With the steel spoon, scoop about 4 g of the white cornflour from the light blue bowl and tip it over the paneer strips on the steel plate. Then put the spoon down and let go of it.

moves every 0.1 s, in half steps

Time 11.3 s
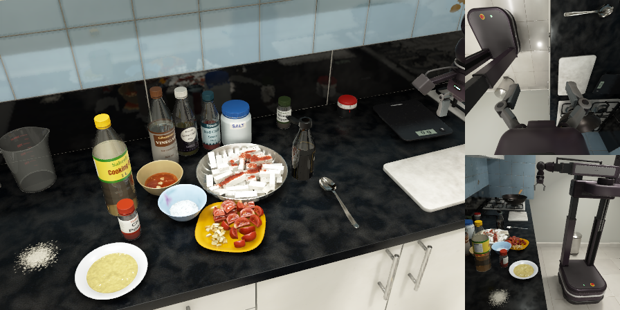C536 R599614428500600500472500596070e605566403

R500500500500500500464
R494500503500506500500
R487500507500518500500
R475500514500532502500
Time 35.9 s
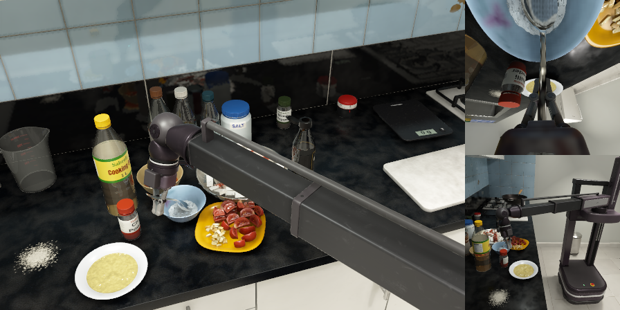C536 R450675442481595474582500442000e478629437

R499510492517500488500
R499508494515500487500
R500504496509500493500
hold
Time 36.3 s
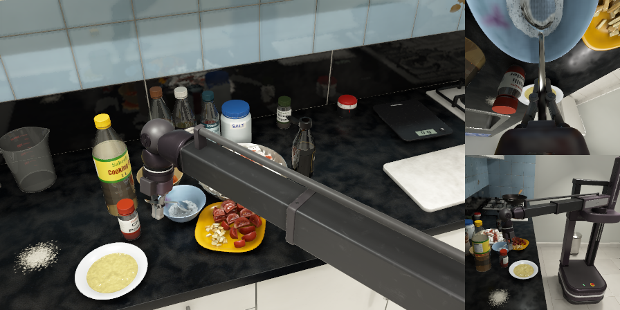C536 R450676441488598484582500442000e474629431

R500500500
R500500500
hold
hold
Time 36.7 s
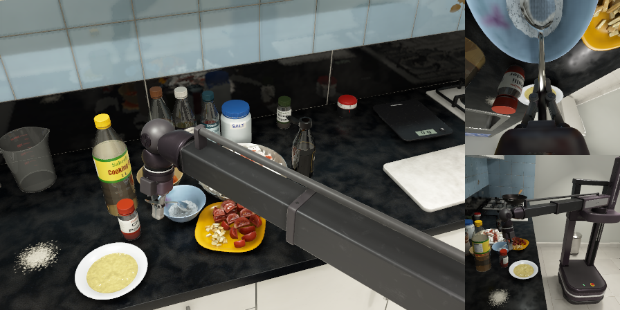C536 R450676441489598484582500443000e474629431

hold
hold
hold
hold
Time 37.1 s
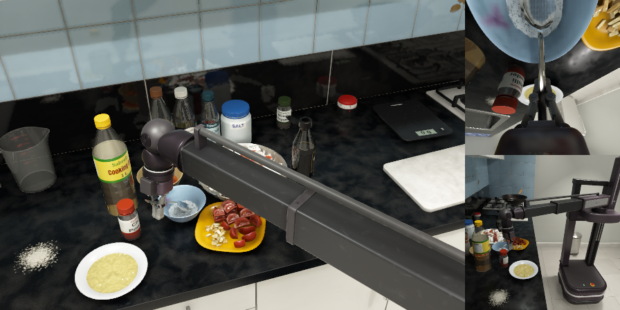C536 R450676441488598484582500443000e474629431

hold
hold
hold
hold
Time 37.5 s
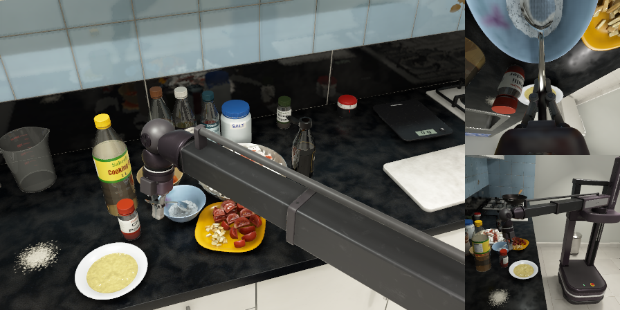C536 R450676441488598484582500443000e474629431

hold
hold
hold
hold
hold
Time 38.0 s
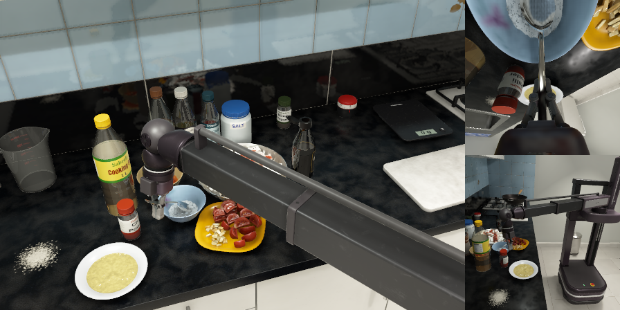C536 R450676441488598484582500443000e474629431

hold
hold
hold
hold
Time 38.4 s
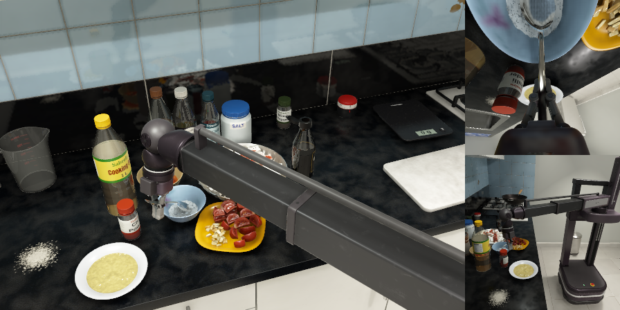C536 R450676441488598484582500443000e474629431

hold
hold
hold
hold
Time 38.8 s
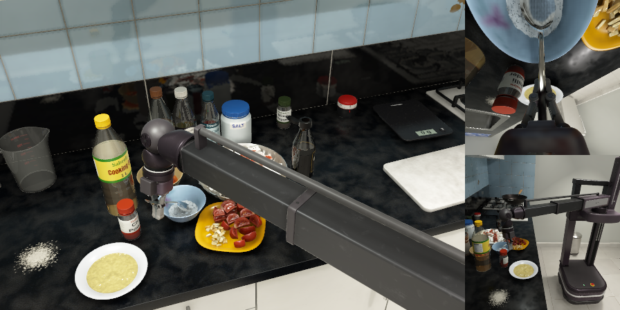C536 R450676441488598484582500443000e474629431

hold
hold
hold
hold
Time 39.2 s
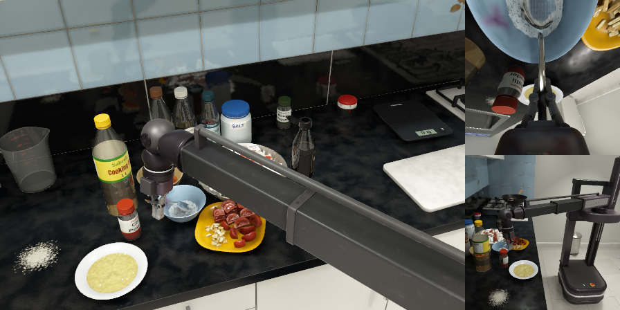C536 R450676441488598484582500443000e474629431

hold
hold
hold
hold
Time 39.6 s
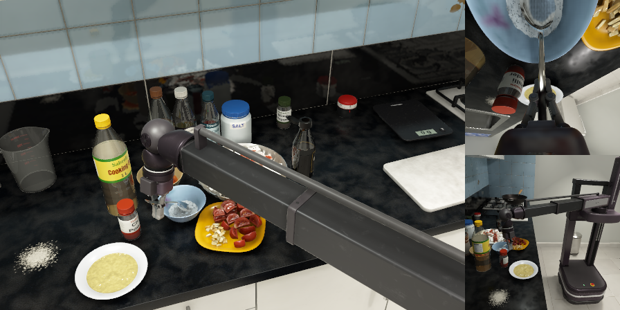C536 R450676441488598484582500443000e474629431

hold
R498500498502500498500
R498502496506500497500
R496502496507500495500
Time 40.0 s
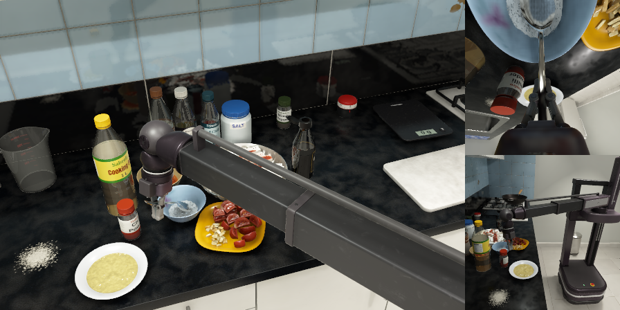C536 R450677440490598486582500443000e474629430

R496502496507500495500
hold
hold
hold
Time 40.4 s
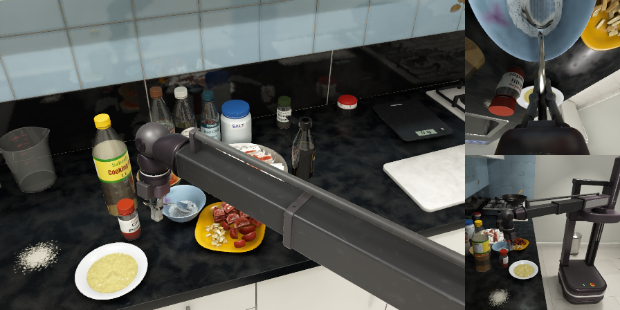C536 R449677440492599489582500443000e472629428

hold
hold
hold
hold
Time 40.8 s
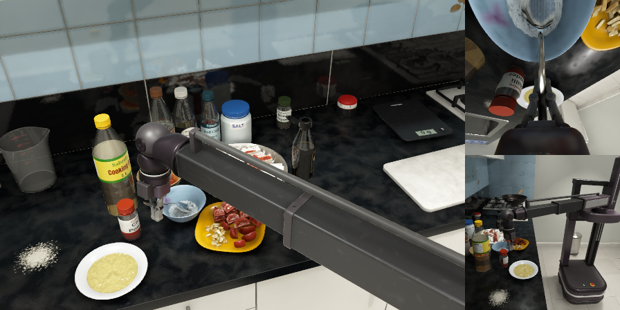C536 R449677440492599489582500443000e472629428

R500504500
R500518500e500518500
R500534500e500534500
R500546500e500542500
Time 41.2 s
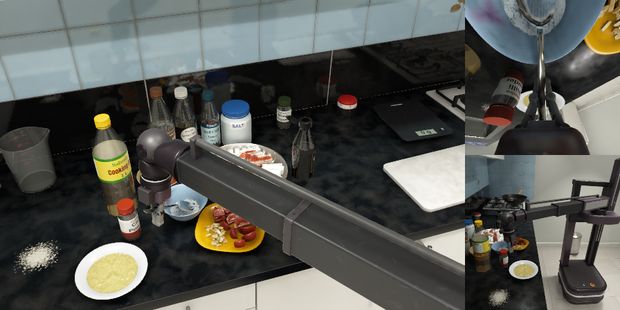C536 R449682440492599489582500443000e472632428

R500548500e500544500
R500544500e500544500
R500532500e502532500
hold
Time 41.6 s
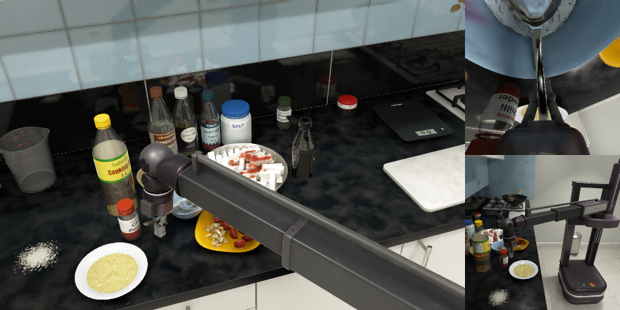C536 R449690440492599489582500443000e472642428

hold
R500496500
hold
hold
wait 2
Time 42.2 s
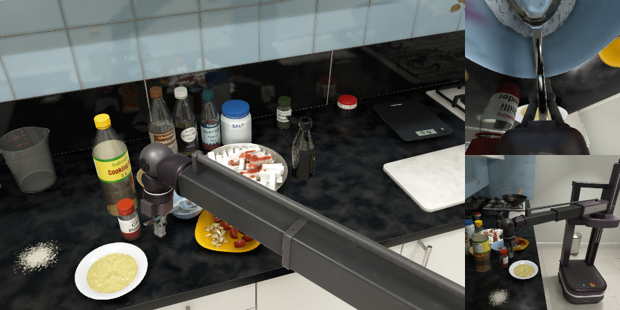C536 R450690440492599489582500443000e472641428

hold
hold
R500500500500500500524
hold
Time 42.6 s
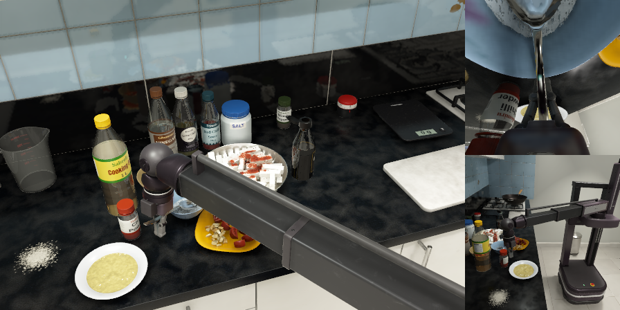C536 R450690440492599489582500443000e472641428

hold
hold
hold
hold
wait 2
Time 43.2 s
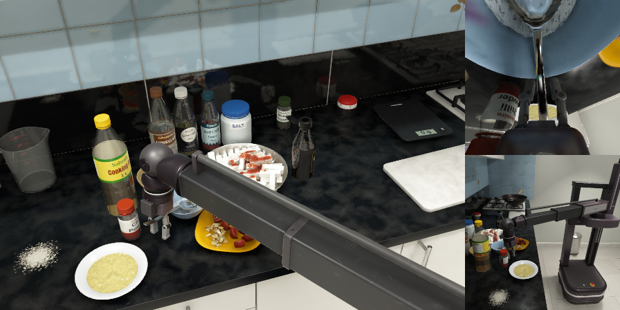C536 R450690440492599489582500443024e472641428

hold
R500490500e500490500
R500474500e500474500
R500460500e500462500
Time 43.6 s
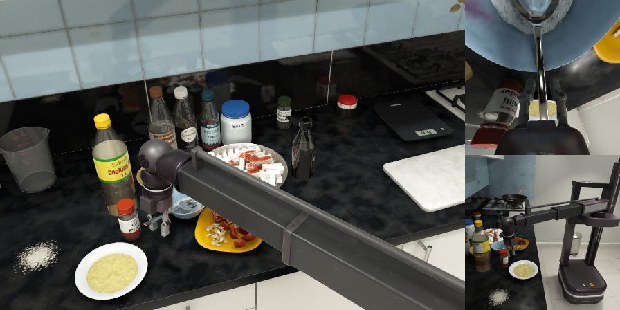C536 R450686440492599489582500443024e472639428

R500458500e500458500
R500468500e500468500
R500486500
hold
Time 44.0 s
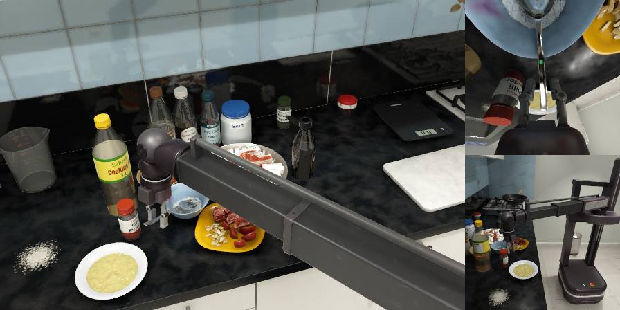C536 R450681440492599489582500443024e472632428

hold
hold
hold
hold
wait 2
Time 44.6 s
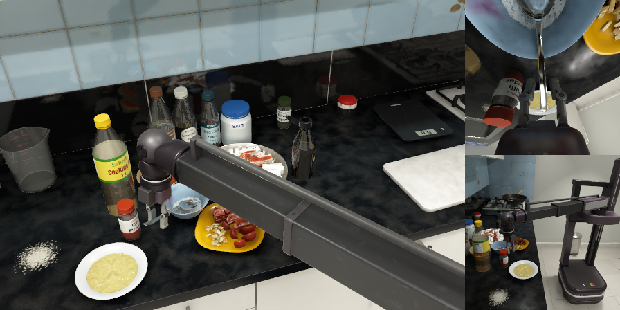C536 R450681440492599489582500443024e472633428

hold
R505498509
R512498517502500498500
R514500520
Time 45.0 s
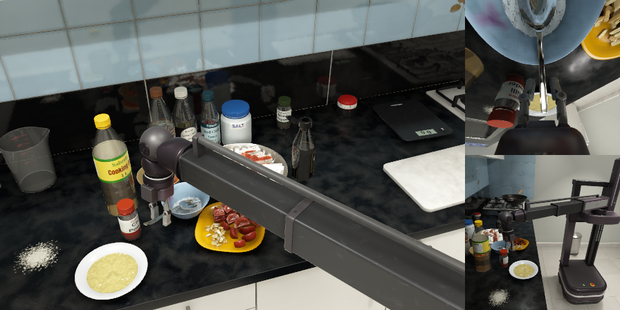C536 R451681442493599490582500442024e473632429

R512500517
R507500511
hold
R500500500500500500476
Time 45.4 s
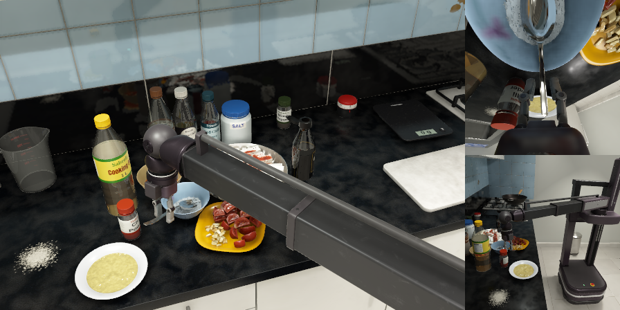C536 R453681444493599490582500443024e475632432

hold
hold
hold
hold
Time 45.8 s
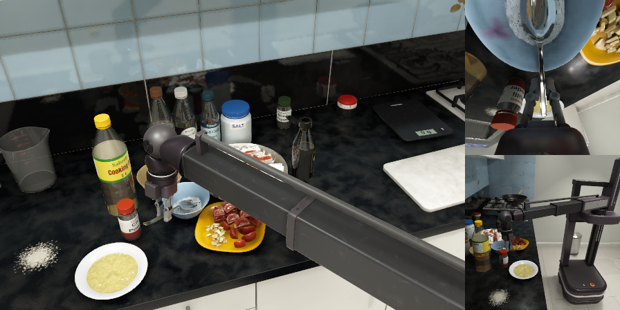C536 R453681444493599490582500443008e475632432

hold
hold
hold
R500496500
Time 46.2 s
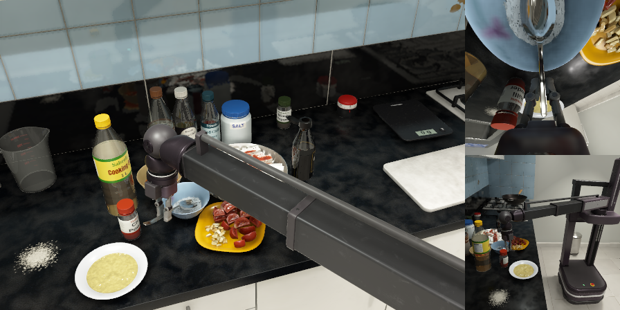C536 R453681444493599489582500443008e475632432

R500482500e500484498
R500468500e500470498
R500464500e500464498
R500474500e500474498
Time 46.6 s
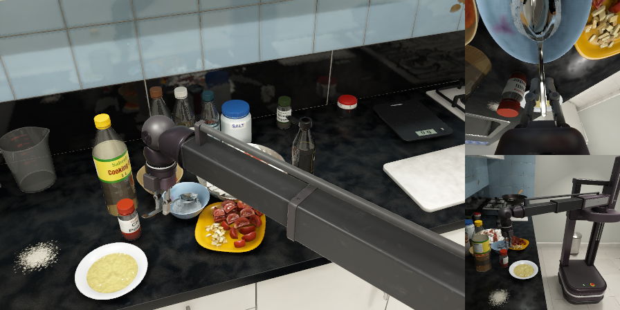C536 R453674444493599489582500443008e475627432

hold
hold
R500500500
hold
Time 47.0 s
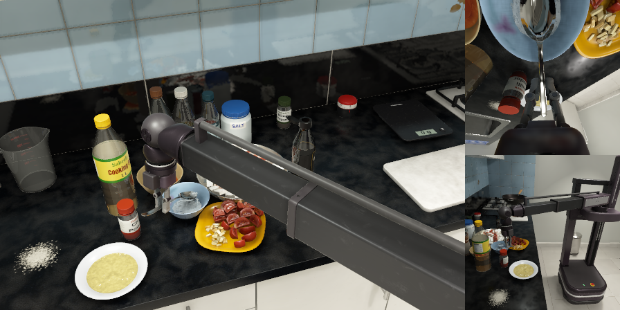C536 R453674444493599489582500443008e475625432

hold
hold
R500498498496500504500
R498496498489500507500
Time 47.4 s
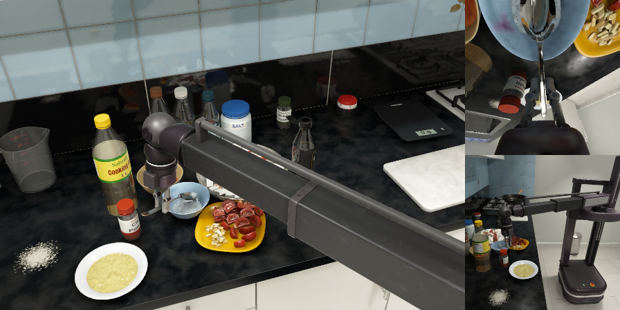C536 R453674444491599487582500443008e475625432

R498492500483500512500
R498488500476500518500
R498484498472500519500
R498478498472500519500
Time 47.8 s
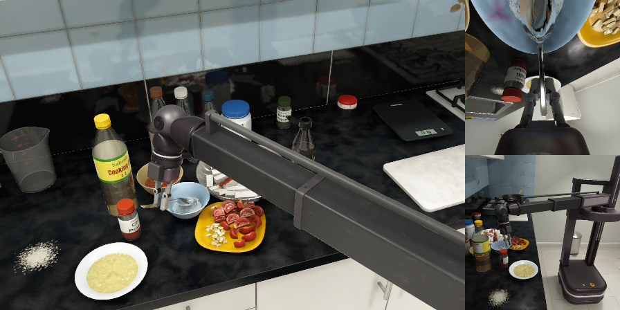C536 R452671444480594472582500443008e480625439

R498476500472500519500
R500472502472500519500
R502468504472500519500
R503464506472502519500
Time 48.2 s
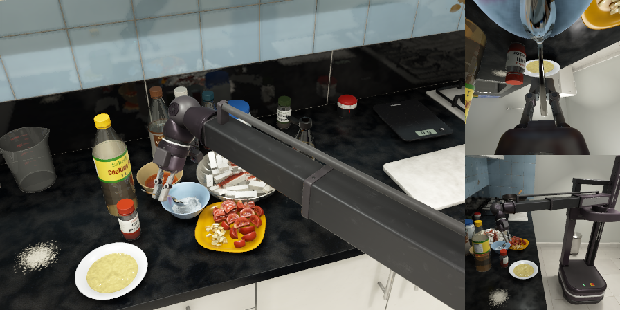C536 R452664444466580451582500442008e485625448

R503464506472500519500
R503466508474500518500
R503472508480500514500
R502478504487500509500
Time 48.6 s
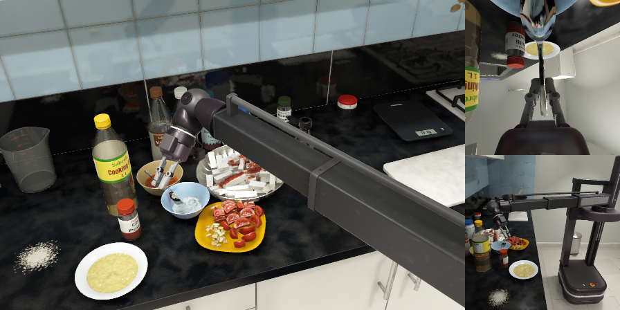C536 R453658446457566438582500442008e490626456

R502488500493500505500
hold
hold
hold
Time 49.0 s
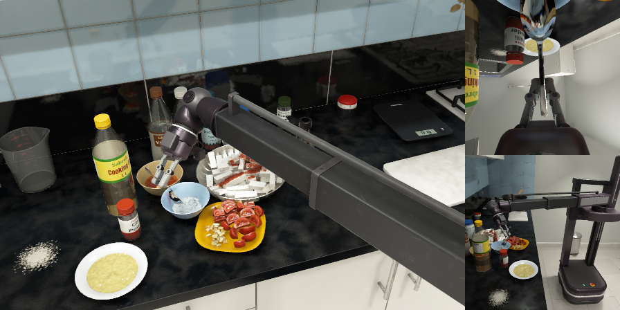C536 R453657446456564437582500442008e491626457

hold
hold
R500502500
R500510500e500510500
R500524500e500524500
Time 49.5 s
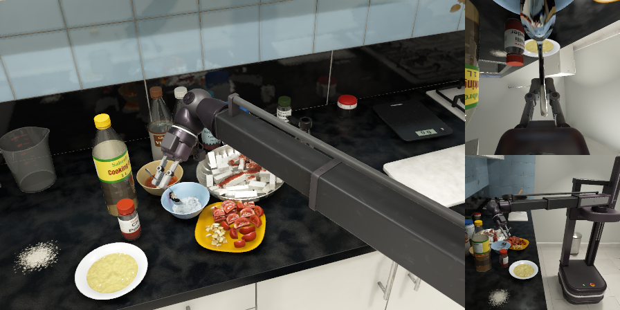C536 R453658446456564437582500442008e491626456

R500532500e500532500
R500526500e500526500
R500512500e500512500
hold
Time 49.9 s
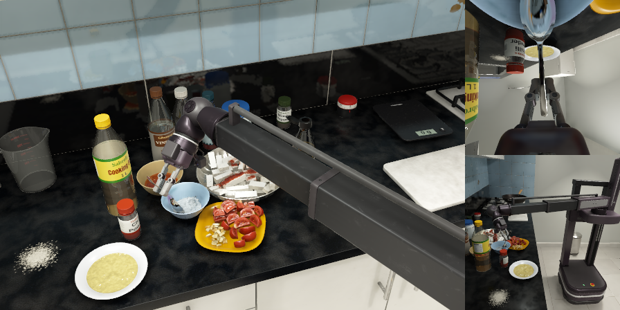C536 R453663446456564437582500442008e491632457

hold
hold
hold
hold
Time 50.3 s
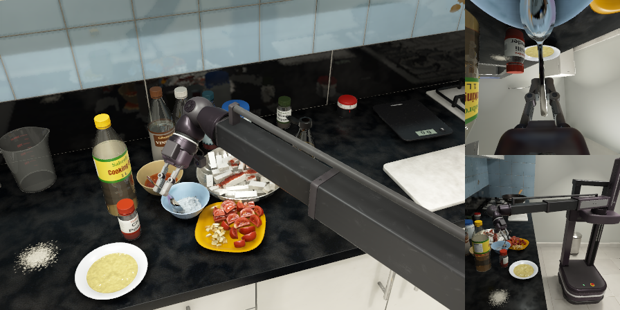C536 R453663446456564437582500442008e491631457

hold
R498504500502500498500
R496508498504500496500
R496508496506500497500
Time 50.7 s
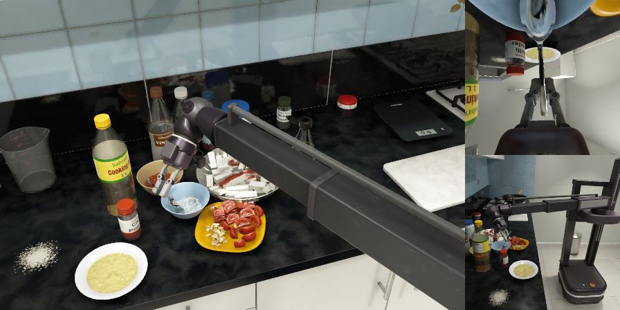C536 R453664446457566439582500442008e490631456

R497510494506500497500
R497510494507500495500
R496510496507500495500
R496510496507500495500
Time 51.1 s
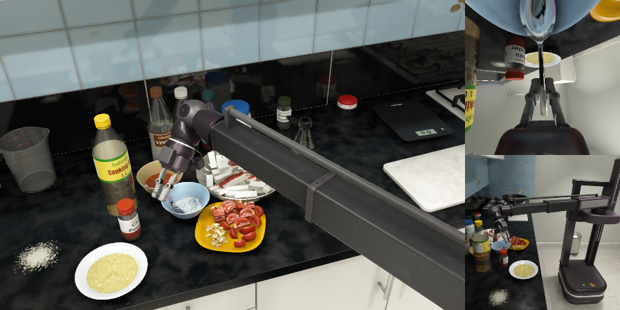C536 R452666445459570442582500442008e489631453

R496510496509500495500
R496510496509500495500
R496510496509500495500
R498512498509500495500
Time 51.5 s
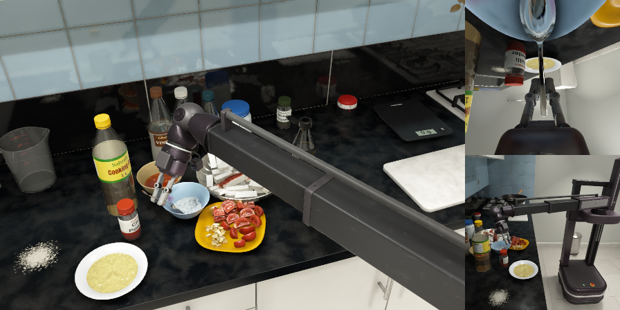C536 R451668444462576447582500442008e487631451

R498510498509500493500
R498510498509500493500
R498512500509500495500
R500512500509500495500
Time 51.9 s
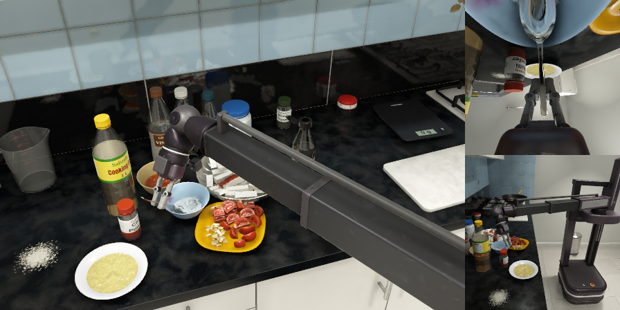C536 R451671444466581452582500442008e485631448

R500512500509500493500
R500512498511500491500
R500512500511500493500
R502510504511500493500
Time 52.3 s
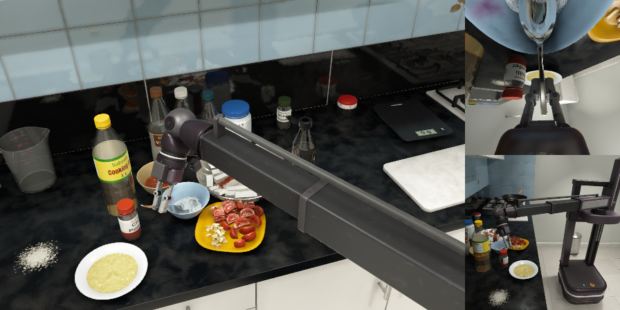C536 R451674444471586459582500442008e483632445

R503510506511500493500
R504510504511500493500
R504510504511500491500
R504510504511500491500
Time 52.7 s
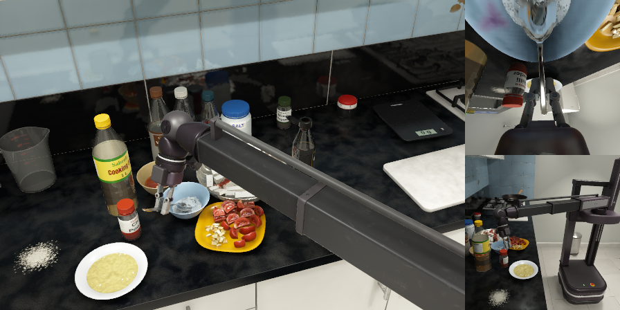C536 R452676445476591466582500442008e482632443

R502510504513500491500
R502510502515500489500
R502510502517500488500
R500510500519500488500
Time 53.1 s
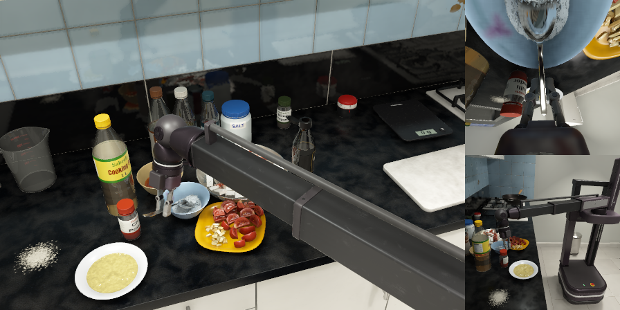C536 R452678445484596477582500442008e479631439

R500510500520500486500
R498510498522500484500
R496508496524500482500
R497506494524500482500
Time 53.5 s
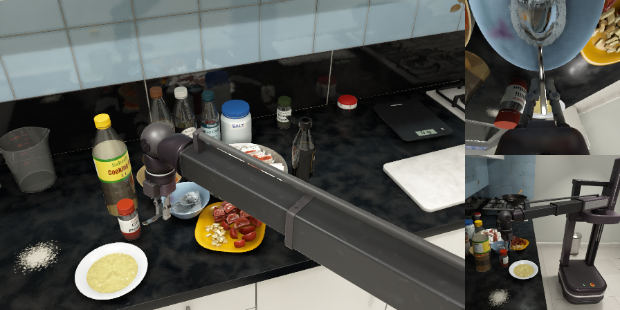C536 R452680445496600494582500442008e474631431

R497502494524500484500
R495500493520500486500
R496498496515500489500
hold
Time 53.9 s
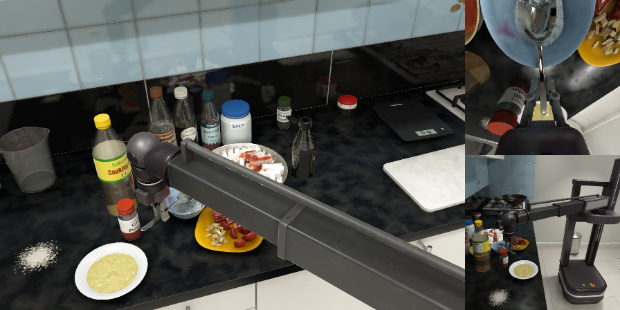C536 R451680444505600507582500442008e468631424

hold
hold
hold
hold
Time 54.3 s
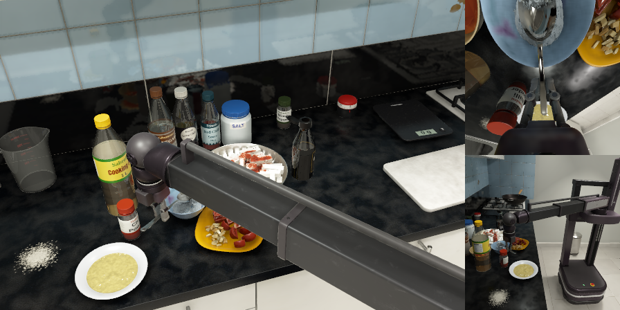C536 R451680444505600507582500442008e468631423

hold
hold
hold
hold
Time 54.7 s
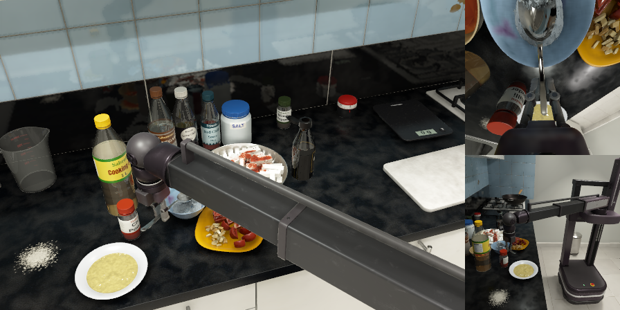C536 R451680444505600507582500442008e468631424

R500492500e500494498
R500480500e500480498
R500462498e500466498
R500450498e498458498
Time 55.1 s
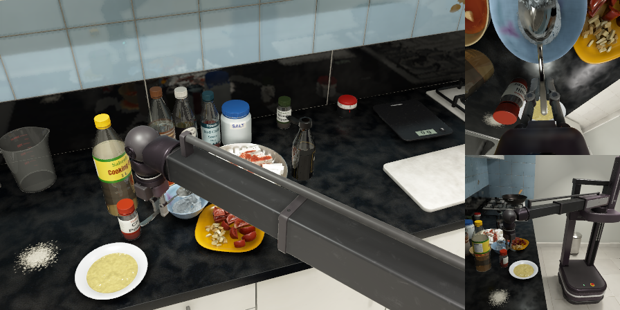C536 R451675443505600507582500442008e468627423

R500442500e498456498
R500444500e498456500
R500444500e500456500
R500450500e500458500
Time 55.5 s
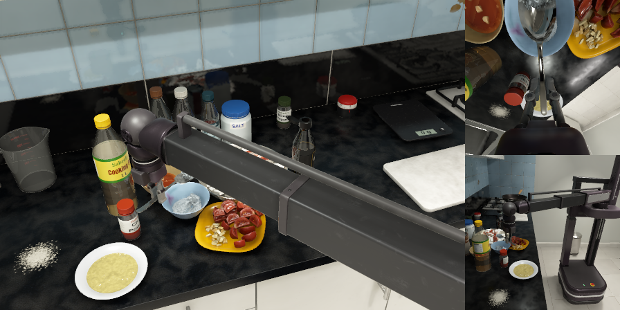C536 R451665444505600507582500442008e468617423

R500464500e500464502
hold
hold
hold
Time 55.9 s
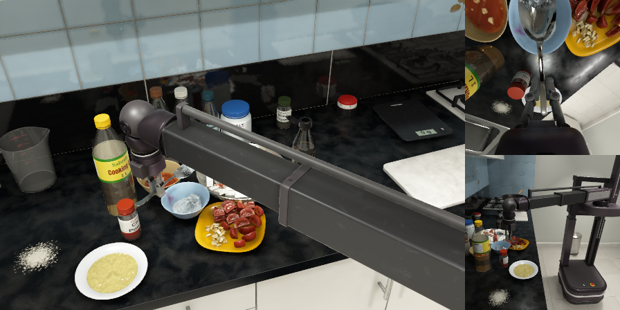C536 R451661444505600507582500442008e468613423

hold
hold
R509500511500502500500
R520500524500506500500
R536500542498510502500
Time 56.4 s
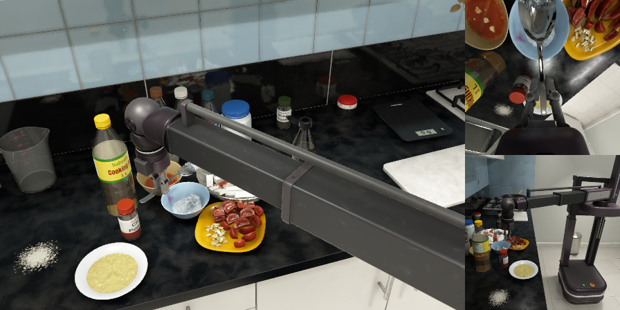C536 R454661447505600506580500440008e470613426

R547500553493512505500
R554500562487514511500
R554500564482514514500
R554498562480512518500
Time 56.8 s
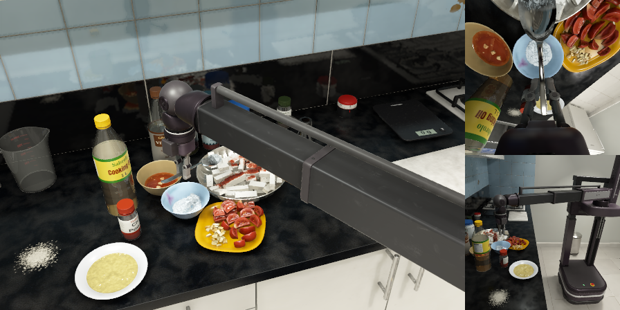C536 R466661461496600495573500432008e483613442

R553494558478512522500
R547490551478510524500
R540486544476508524500
R531482533475504526500
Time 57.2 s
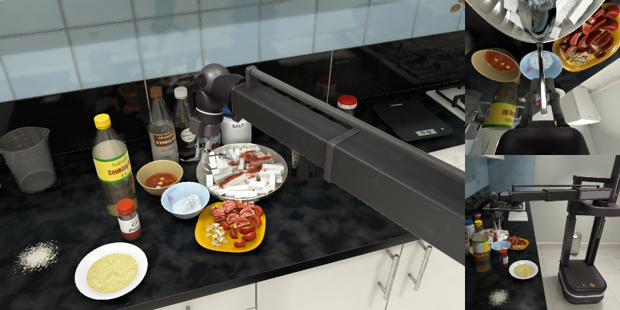C536 R476659471477595478568500427008e500613459

R526478525475502526500
R522474520475500526500
R522470520475500526500
R524466522475500526500
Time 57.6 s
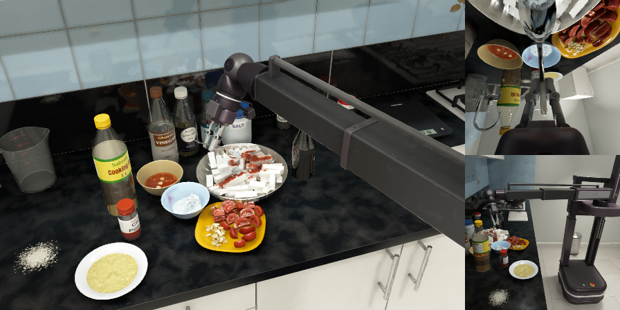C536 R481653476459583462568500427008e513613472

R526462523475500526500
R528460525477500526500
R527456527477500526500
R527452527475500526500
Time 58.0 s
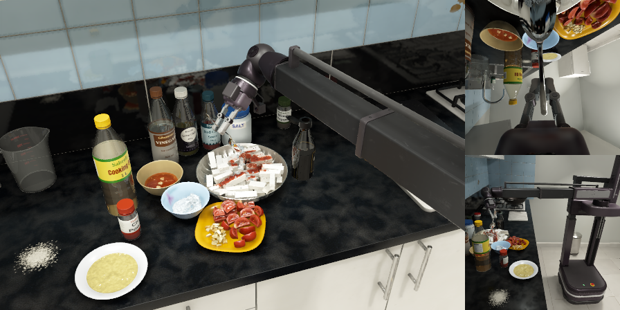C536 R487644482444565448568500427008e525613483

R529450527475500528500
R529450529475500528500
R531448529475500526500
R531444529475500526500
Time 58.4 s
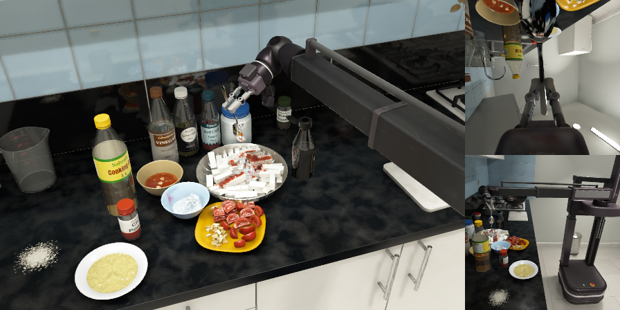C536 R493635488434544439568500427008e536613494

R531440529475500526500
R531442529475500526500
R529446527478500524500
R522458520482500518500
